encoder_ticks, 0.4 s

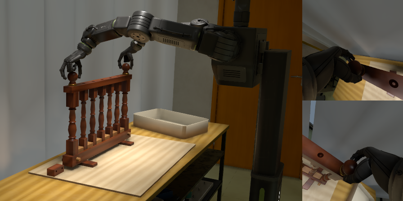R joints 104 32 -116 63 86 -50 40, 710 -239 421, -1 0 -100, 100 -6 -1, 50, tips 12 8 105, 20 70 105, 5 71 105, -9 33 54, -18 33 49. L joints 105 20 -123 52 83 -72 86, 706 258 420, -2 -2 -100, -62 -79 3, 50, tips 12 -8 105, 20 -70 106, 5 -70 105, -8 -34 54, -18 -32 49. Torso joints 925. Base. Camera -314 1682 658, 40 -90 -19, -91 -42 4
3237,2411,733,2767,3026,1481,2506,50,12,8,105,20,70,105,5,71,105,-9,33,54,-18,33,49,3244,2272,646,2635,2988,1224,3027,50,12,-8,105,20,-70,106,5,-70,105,-8,-34,54,-18,-32,49,925,0,0,2048

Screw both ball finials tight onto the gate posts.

3237,2412,733,2769,3026,1480,2508,49,12,8,105,20,70,105,6,70,105,-9,34,56,-18,33,50,3220,2218,649,2544,3003,1149,3096,49,13,-9,104,20,-70,106,5,-70,105,-8,-34,56,-18,-32,50,925,0,0,2048
